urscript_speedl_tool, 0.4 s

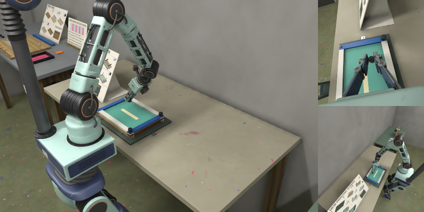R -186 778 1369, -46 77 45, 69 -1 72, 19. Base. Camera 879, -2 52 85, 100 4 0

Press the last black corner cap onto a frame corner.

speedl(in_tool([0.115, -0.165, 0.075, 0.44, -0.01, -0.53]), a=5)
rq_move(254)
set_base([0.000, 0.000, 0.000])
